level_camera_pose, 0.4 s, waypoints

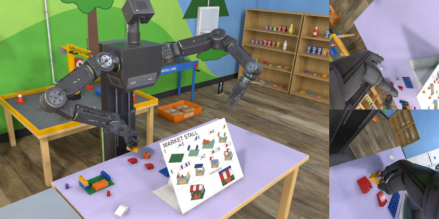R -138 781 1408, 24 96 -11, 51 -3 86, 10, tips 13 28 104, 21 49 105, 6 51 105, -8 33 49, -15 29 50. L 378 564 1523, -57 60 -56, -1 -69 -73, 81, tips 13 10 103, 18 -89 104, 3 -90 105, -11 -90 102, -24 -88 86. Base. Camera 865, 1 37 93, 100 -3 0
R466695602524596489551497586010t500500500i500500500m500500500r500500500l500500500 L594641631443560444499431427081t500500500i500500500m500500500r500500500l500500500 B500500500

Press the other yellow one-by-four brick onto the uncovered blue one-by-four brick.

R443696570521596482575496566000t504529487i496485493m498486494l501500500
